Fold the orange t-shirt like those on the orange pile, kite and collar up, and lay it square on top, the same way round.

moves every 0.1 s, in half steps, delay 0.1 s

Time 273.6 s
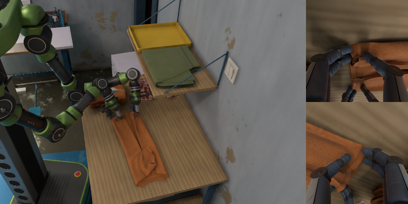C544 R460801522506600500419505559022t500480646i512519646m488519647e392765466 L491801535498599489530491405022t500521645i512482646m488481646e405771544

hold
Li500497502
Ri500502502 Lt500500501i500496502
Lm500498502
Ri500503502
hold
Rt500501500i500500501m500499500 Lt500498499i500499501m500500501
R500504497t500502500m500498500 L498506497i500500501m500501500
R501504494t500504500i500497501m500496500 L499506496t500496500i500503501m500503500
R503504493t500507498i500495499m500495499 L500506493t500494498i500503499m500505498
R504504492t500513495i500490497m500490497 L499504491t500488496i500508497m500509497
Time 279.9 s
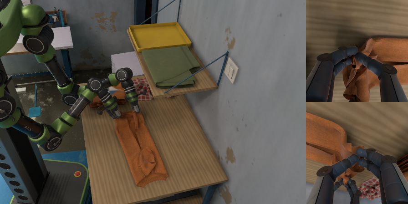C544 R465782507522597513426508566000t500495641i512507644m488507644e388770456 L495782519524597504531496405000t500505641i512493643m488491645e401773538

R512454450503508500500 L513454449510500498500
R513456449503508500500 L514456446510500500500
R515458445 L515456445510498500500
R515460445503506500500 L517460444511498502500
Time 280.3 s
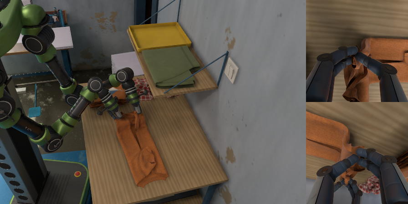C544 R467776500522597514428507569000t500495641i512507644m488507644e390769454 L497776512524597508531500405000t500505641i512493643m488491645e407770534

R516460443503506500500m500487494 L518460441513498501500
R516462440503506500500 L518462439514498500500
R518464439503506498500 L520464437513496498500
R519468436503506498500 L520468437515496497500
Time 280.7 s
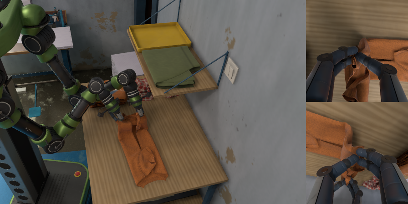C544 R471769490523596515430505572000t500495641i512507644m488507644e393769452 L501769502524596517533508406000t500505641i512493643m488491645e414767528

R519470436505506497500 L520470437515496497500
R519472436507504495500 L520472435515496497500
R520476435508504497500 L522474434515496497500
R520478435508504497500 L521478432514496495500t500485492
